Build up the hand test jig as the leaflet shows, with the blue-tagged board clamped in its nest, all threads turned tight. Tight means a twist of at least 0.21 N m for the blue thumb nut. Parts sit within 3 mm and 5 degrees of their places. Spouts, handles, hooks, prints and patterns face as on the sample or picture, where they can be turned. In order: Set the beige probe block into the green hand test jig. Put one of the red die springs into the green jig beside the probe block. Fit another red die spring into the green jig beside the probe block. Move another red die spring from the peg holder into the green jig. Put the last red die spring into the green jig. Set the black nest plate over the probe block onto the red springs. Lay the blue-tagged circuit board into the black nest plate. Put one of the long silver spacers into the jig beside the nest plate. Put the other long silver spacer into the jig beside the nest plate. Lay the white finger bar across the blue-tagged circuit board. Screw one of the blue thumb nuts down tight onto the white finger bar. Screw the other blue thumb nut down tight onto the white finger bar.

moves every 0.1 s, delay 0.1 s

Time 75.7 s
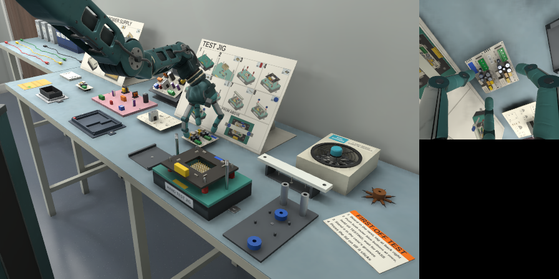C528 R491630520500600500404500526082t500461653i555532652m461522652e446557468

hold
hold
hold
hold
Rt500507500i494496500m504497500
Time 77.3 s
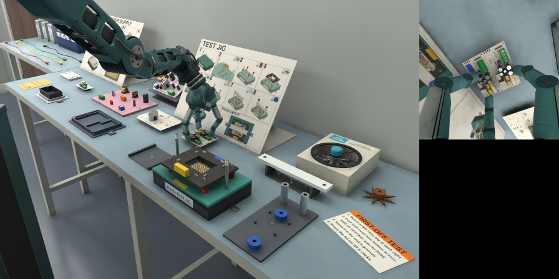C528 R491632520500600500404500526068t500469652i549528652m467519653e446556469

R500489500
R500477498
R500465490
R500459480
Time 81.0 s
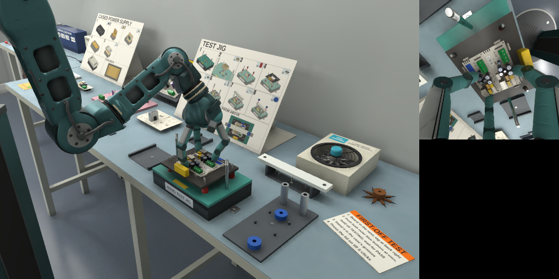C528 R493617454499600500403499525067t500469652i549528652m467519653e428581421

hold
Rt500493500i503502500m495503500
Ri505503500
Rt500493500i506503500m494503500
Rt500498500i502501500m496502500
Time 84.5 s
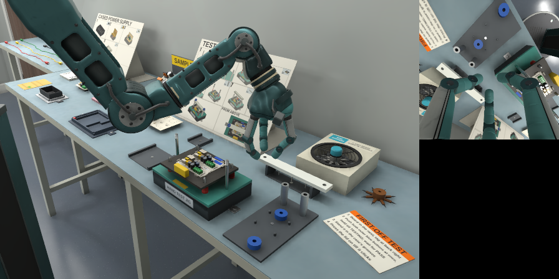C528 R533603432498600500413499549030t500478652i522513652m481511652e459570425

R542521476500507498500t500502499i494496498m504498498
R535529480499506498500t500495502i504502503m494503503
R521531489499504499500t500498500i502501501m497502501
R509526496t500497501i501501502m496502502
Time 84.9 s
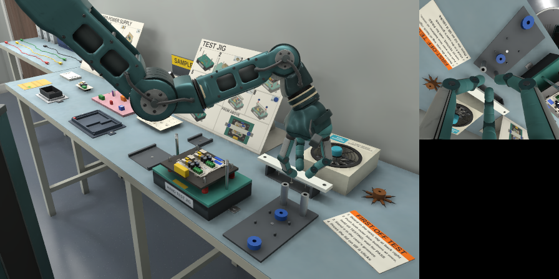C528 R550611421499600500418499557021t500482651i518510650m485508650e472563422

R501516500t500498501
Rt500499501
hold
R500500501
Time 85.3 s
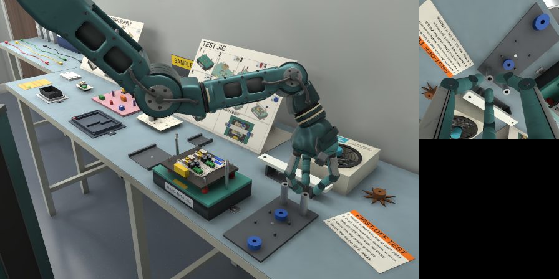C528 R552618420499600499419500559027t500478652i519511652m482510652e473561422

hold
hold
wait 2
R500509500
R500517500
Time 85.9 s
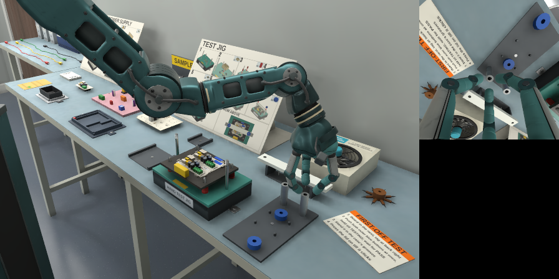C528 R552618420500600499419500559027t500478653i519511652m482510652e473561422

R499522501
R500519501
R500512501
R500504500
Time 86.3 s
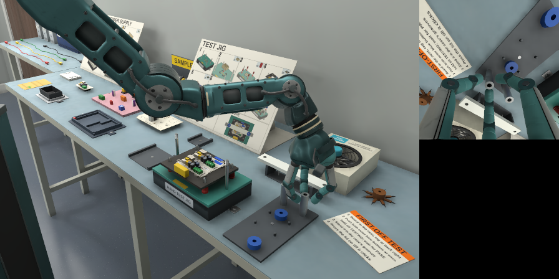C528 R552625421499600499419500559027t500478653i519511652m482510652e473561422

hold
hold
hold
R500501500t500505500i496498500m504498500
hold
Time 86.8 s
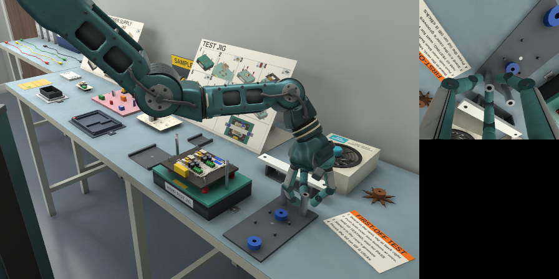C528 R552626421500600499419500559027t500478653i519511652m482510652e473561422

Rt500505500i496497500m504498500
Rt500505500i495497500m504498500
Rm504498500
R500498500t500508496i490494495m510494495
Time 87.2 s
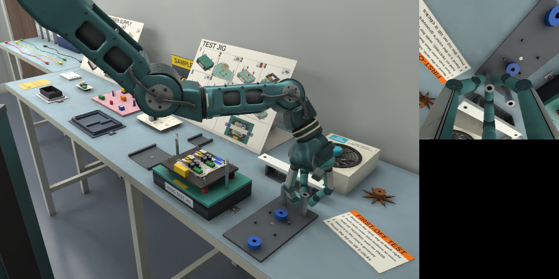C528 R552627421499600499419500559016t500484653i515508653m486508652e473561422

R500488500t500515491i480489487m520489487
R499475501t500517490i478487485m521488485
R494460504500499500500t500514492i480489487m519489488
R486453509500496500500t500515492i479488486m519489488
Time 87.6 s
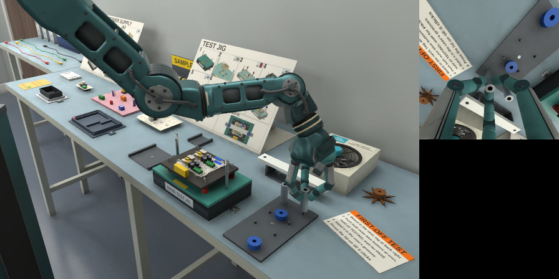C528 R552622421500600499419500559011t500487651i513508652m488507651e473562422

R474455516500493500500i478487485m520489487
R463462522500491500500
R455473527500488501500
R452482529500487501500
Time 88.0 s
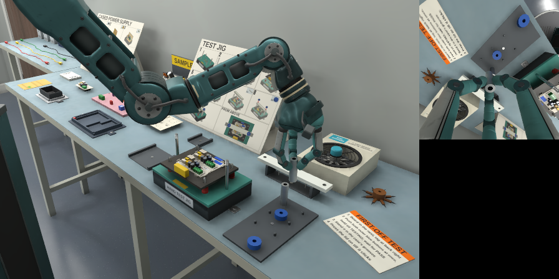C528 R543604427501600499414501552011t500487651i513507652m488507651e466567424

R450488531500487501500
R449491531500487501500
R448491531500486502500
R449491531500486502500
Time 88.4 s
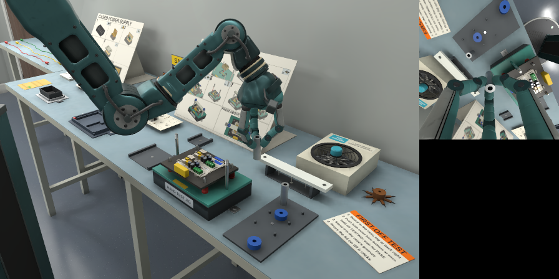C528 R523598439501600499407501535011t500487651i513507652m488507651e452574426

R449491532501486501500
R449492532501487501500
R449492531500487501500
R449492531500487501500
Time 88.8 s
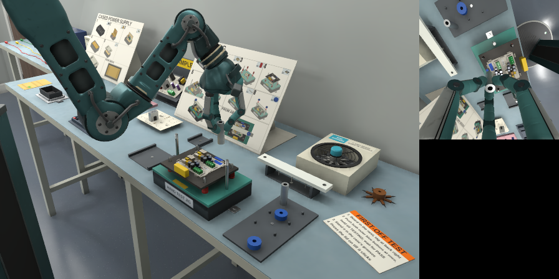C528 R502594452501600500401501517011t500487651i513507652m488507651e441578428

R450493531500486501500
R453495529500487501500
R464502522500490501500
R479509513500495501500
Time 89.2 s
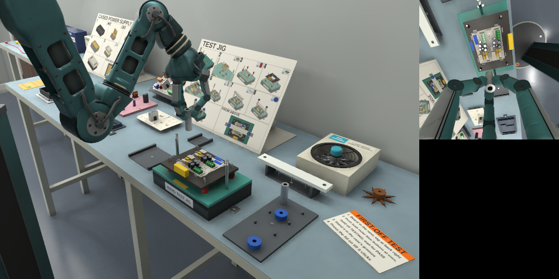C528 R482591464501600499400501498011t500487651i513507652m488507651e432579429

R491509506500498501500
hold
hold
hold
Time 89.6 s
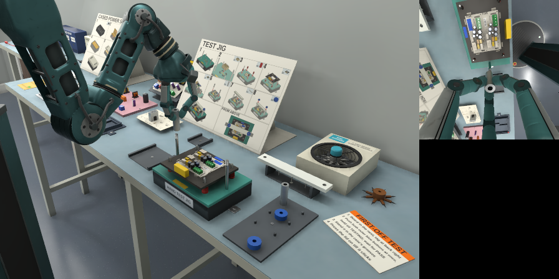C528 R477594467500600499400500493011t500487651i513507652m488507651e429580428

Ri478487484m520490487
hold
hold
R499501500498500501500i477487484m521490487
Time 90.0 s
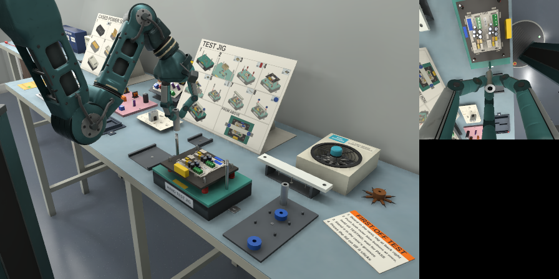C528 R477594467500600499400500493011t500487651i513507652m488507651e429580428

R499504500496500502500t500516491i477486483m521489486
R499509501m521489486
R499513500m521489486
R499517500m522489486
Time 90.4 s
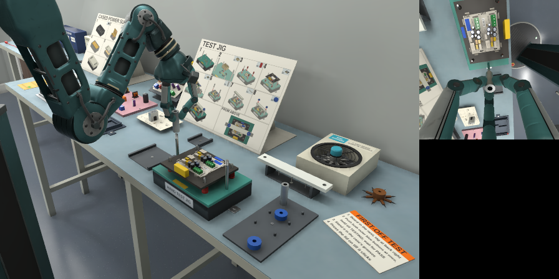C528 R476595467498600496400498493011t500487651i513507652m488507651e429580429

R500519499i476486483m522489486
R500521500m522489486
R500522500m522489486
R500521500m522489486
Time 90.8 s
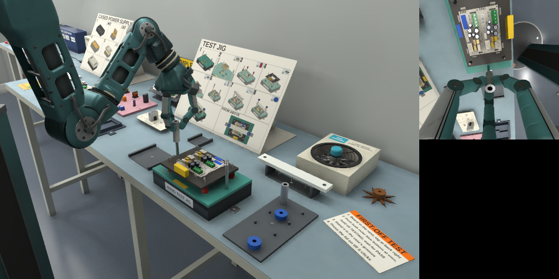C528 R476603467498600496400498493011t500487651i513507652m488507651e426581425

R500521500m522489486
R500521500m522489486
R500520500i477486483m522489486
R500515500m522490486
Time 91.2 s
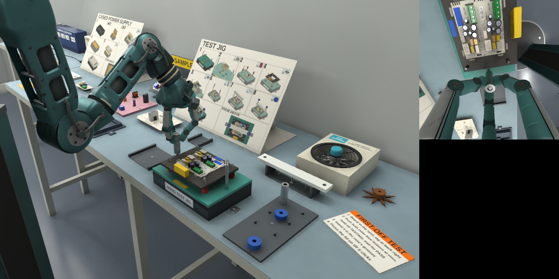C528 R476612467498600496400498493011t500487651i513507652m488507651e424581421

R500511500m522490486
Ri476486483m522490486
R500502500m522490486
Rm522490486
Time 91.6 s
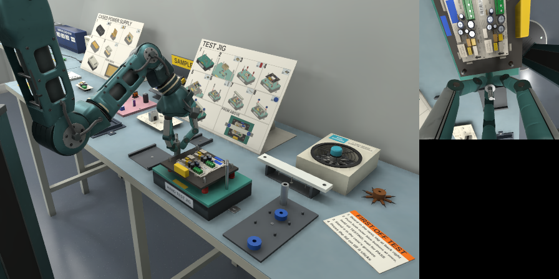C528 R476617467498600496400498493011t500487651i513507652m488507651e422582419

Rm522490486
Rm522490486
Rm522490486
Rm522490486
Rm522490486
Rt500512494i481489488m517492490
R500499500t500504498i493496496m506497497
Rt500499500i501500500m499500500
Rt500499500
R500498500t500498500i501501500m499501500
R500490500t500498500i501501500m498501500
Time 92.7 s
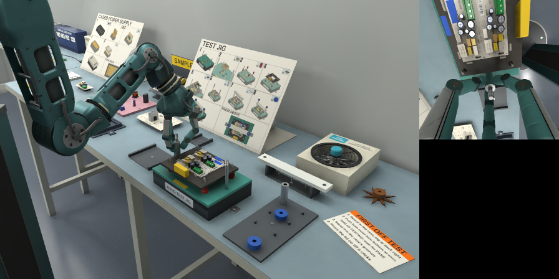C528 R476616467498600496400498493015t500485652i515509652m487508652e422582419

R501480500t500495500i503502500m496502500
R503466499t500495500i504502500m496502500
R507457496499501500500
R519459490500504500500m498501500
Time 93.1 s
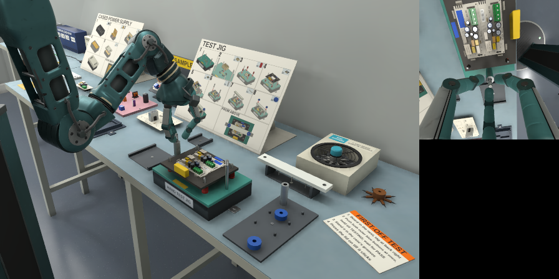C528 R477606467498600496400498493024t500480652i518510652m483510652e424581422

R531469483500507500500m498501501
R541486477500510500500t500499501
R546500475500510499500
R547510474501510499500
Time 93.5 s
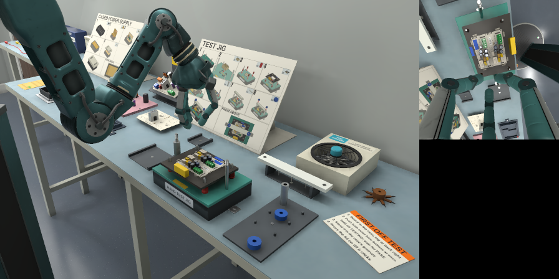C528 R490596460498600496400498504027t500479652i519511652m481511653e434579428

R546514475501510499500
R546516476501511499500
R546517476501510499500
R546517476501510498500
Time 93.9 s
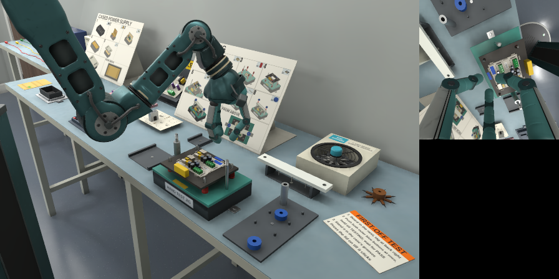C528 R509602450498600498402498519028t500478653i519511652m481511653e442578427

R546517475500510498500
R546517475500510498500
R546518476501510499500
R544519477501510499500
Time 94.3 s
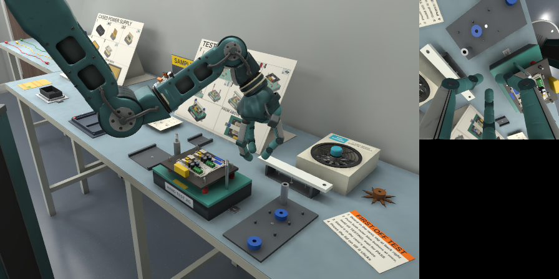C528 R530609438499600499406499534028t500478653i519511652m481511653e455573425

R541519479501509498500
R529519485500507498500
R516517492500504499500
R505511498
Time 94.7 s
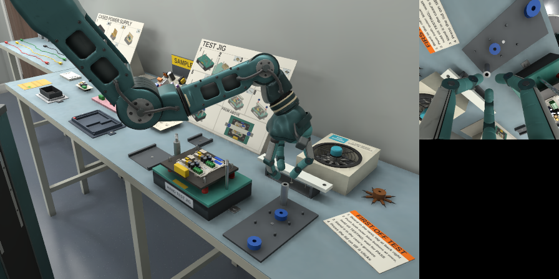C528 R542616431499600500410499543028t500478653i519511652m481511653e462569424

R501504500
hold
hold
hold
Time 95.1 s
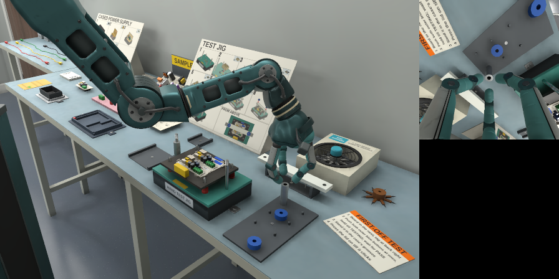C528 R543618431500600500410500543028t500478653i519511652m481511653e463568424

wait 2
R500509500
R500518500
R500522500
R500519500
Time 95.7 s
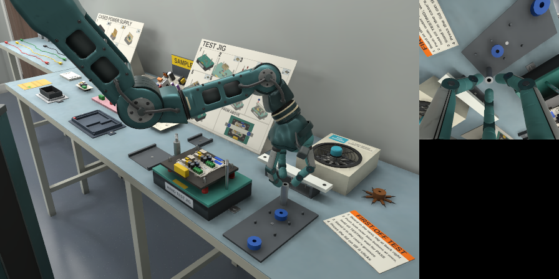C528 R543621431500600500410499543028t500478653i519511652m481511653e463569424

R500512500
hold
hold
hold
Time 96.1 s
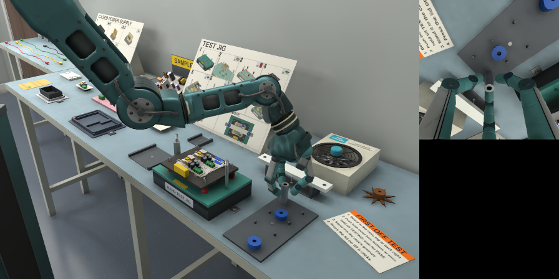C528 R543627431500600500410500543028t500478653i519511652m481511653e463569424

hold
R500501500t500506500i496497500m505497500
hold
Rt500506500i496497500m505497500
Rt500505500i495497500m505497500
Rt500502499i499499499m502499499
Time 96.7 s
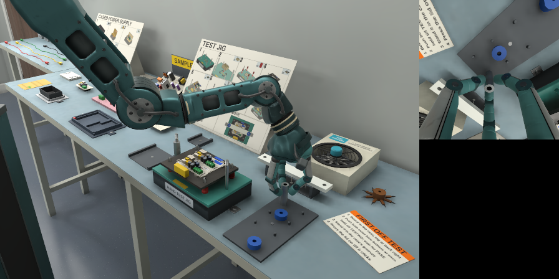C528 R543627431500600500410500543018t500484653i515509653m485508653e463569424

R500498500t500508496i491495495m510494494
R499489500t500513492i484491490m517490489
R497478500t500514492i483490490
R486467500t500515492i482489489m518489488
